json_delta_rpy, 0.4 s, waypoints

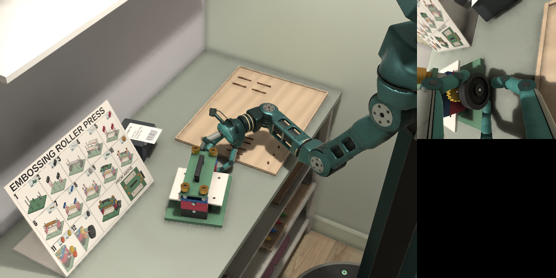R 415 -397 40, 77 6 -63, -62 -14 -77, 56, tips 0 -44 152, 16 9 146, -40 23 152. Base. Camera 964 875 1303, -30 -70 -65, -92 39 1

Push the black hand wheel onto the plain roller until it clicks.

{"arm": {"position": {"x": 2.2, "y": 2.3, "z": -0.1}, "grip": 0.31, "thumb": {"thumb_x": 0.0, "thumb_y": 0.7, "thumb_z": 0.1}, "index": {"index_x": 0.1, "index_y": 0.5, "index_z": 0.2}, "middle": {"middle_x": 0.7, "middle_y": 0.2, "middle_z": 0.2}}}
